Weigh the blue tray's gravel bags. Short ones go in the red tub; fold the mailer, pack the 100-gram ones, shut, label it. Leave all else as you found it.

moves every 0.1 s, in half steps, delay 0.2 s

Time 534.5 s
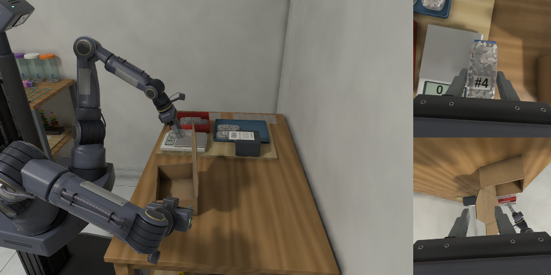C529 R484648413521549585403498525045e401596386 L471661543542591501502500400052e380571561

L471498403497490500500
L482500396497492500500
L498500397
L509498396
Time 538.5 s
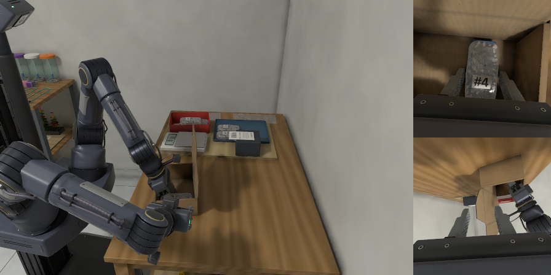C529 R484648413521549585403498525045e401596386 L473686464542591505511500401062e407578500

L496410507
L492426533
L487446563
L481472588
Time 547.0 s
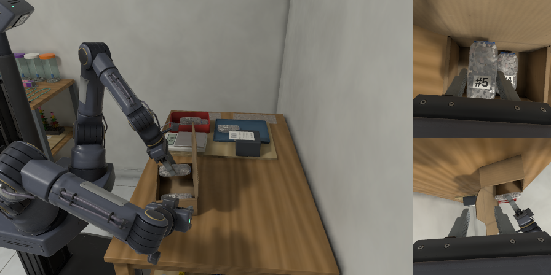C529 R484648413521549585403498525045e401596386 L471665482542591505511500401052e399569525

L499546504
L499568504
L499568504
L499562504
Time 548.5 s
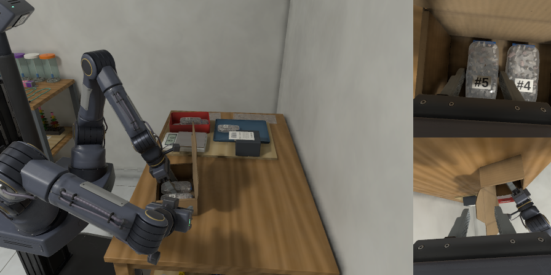C529 R484648413521549585403498525045e401596386 L471686482542591505511501401062e406573511

L499500504
hold
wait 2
L499462502
L499426502
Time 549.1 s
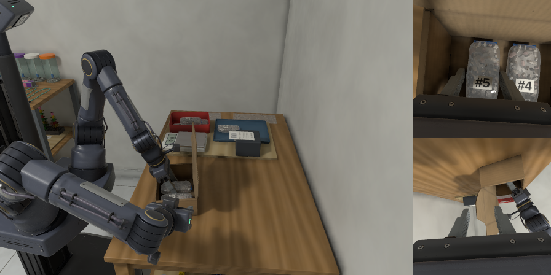C529 R484648413521549585403498525045e401596386 L471686483542591505511501401062e406573511

L497410500
L498414506
L492424527
L486442555
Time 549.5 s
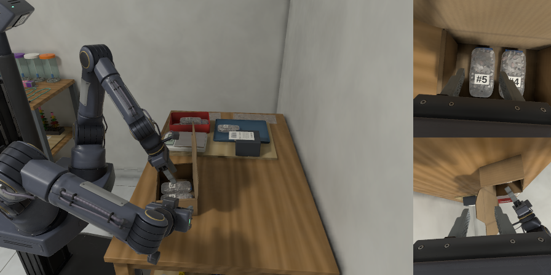C529 R484648413521549585403498525045e401596386 L471671483542591505511500401062e402570520

L481466582
L476490596
L475498604
L476500606500500500500
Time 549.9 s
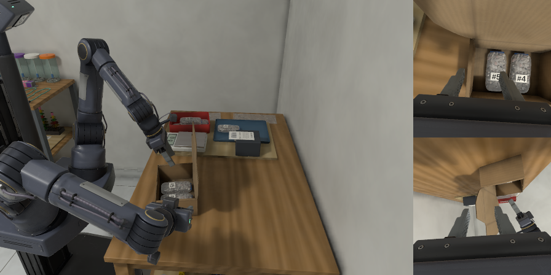C529 R484648413521549585403498525045e401596386 L468661496542591505511500401062e395568536

L483500605
L494502607
L516504600500502500500
L537506594500504500500
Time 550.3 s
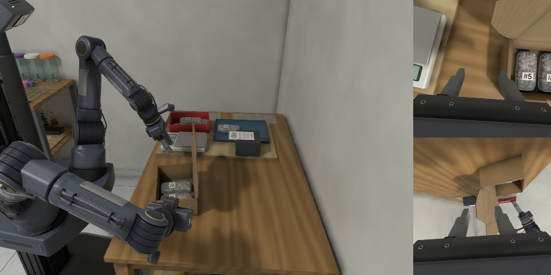C529 R484648413521549585403498525045e401596386 L464661518542591504510500401062e385569555

L554508587500504500500
L562508581502506501500
L567508581503506500500
L566508579501506498500
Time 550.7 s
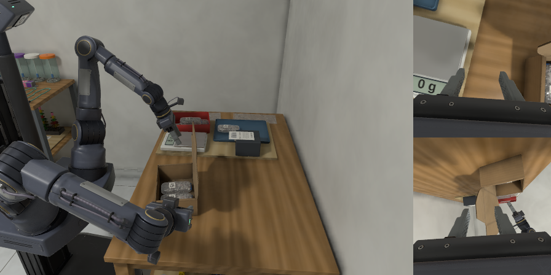C529 R484648413521549585403498525045e401596386 L473663538542591503508499400062e383570558

L566508582501506498500
L566508582501506498500
L566508579501506498500
L564508578500506500500
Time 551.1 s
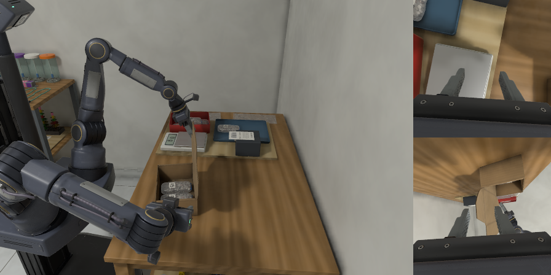C529 R484648413521549585403498525045e401596386 L488665555542591502503500400062e395570551

L566508579500506500500
L567508581498506499500
L564508578500506497500
L565508581501506498503
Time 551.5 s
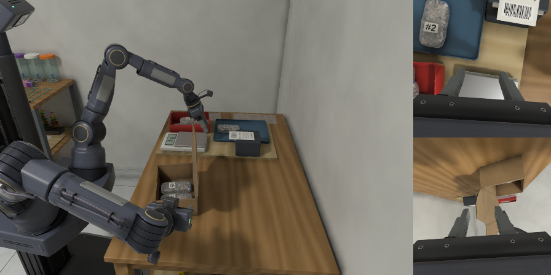C529 R484648413521549585403498525045e401596386 L503667572541591500499500400062e411576551

L566508579501506498500
L566506579501504498500
L566506582500504500500
L561506573500504500500
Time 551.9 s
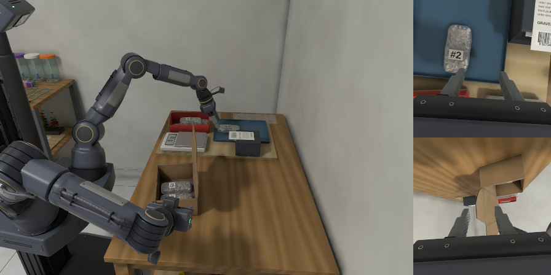C529 R484648413521549585403498525045e401596386 L518669590542591498495500400062e425586558

L538504544
hold
L500492500
hold
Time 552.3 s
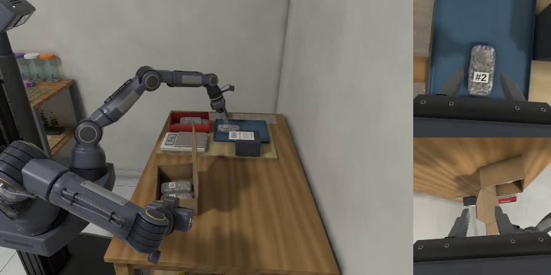C529 R484648413521549585403498525045e401596386 L528671602541591496493499400065e437602565

L497496500501502498500
L497498500
hold
L498498499
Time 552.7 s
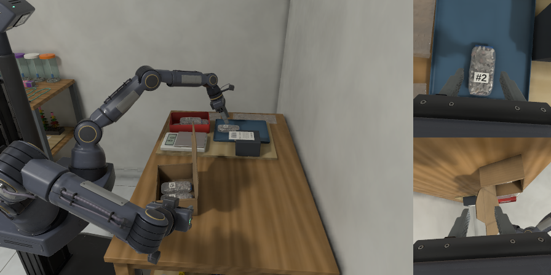C529 R484648413521549585403498525045e401596386 L528671602542591497492500400065e437602565

hold
hold
hold
L497498497
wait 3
L501522498
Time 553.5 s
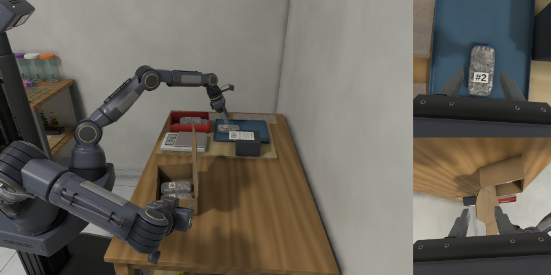C529 R484648413521549585403498525045e401596386 L528671602542591497492500400065e437602565

L504546498500502500500
L503558500500504500500
L500552500
L498530499
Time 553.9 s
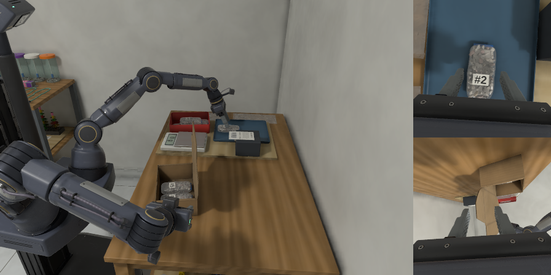C529 R484648413521549585403498525045e401596386 L529678602542591496491500400065e438604565

L498510499
hold
L497498500498500499483
hold
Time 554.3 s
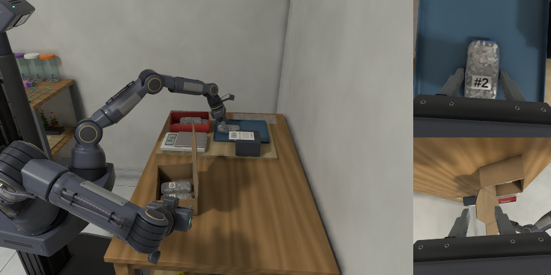C529 R484648413521549585403498525045e401596386 L529684602542591496490500401065e439607567

hold
hold
hold
hold
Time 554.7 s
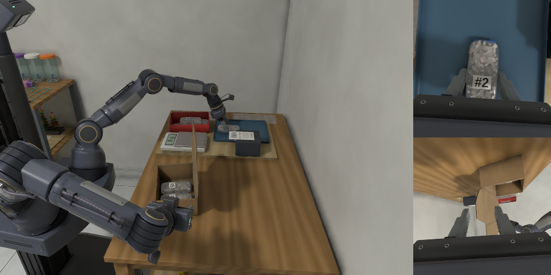C529 R484648413521549585403498525045e401596386 L529684602542591495490500401053e439607567

L498458499
L498420499
L495400496
L488410487500498500500e487466478
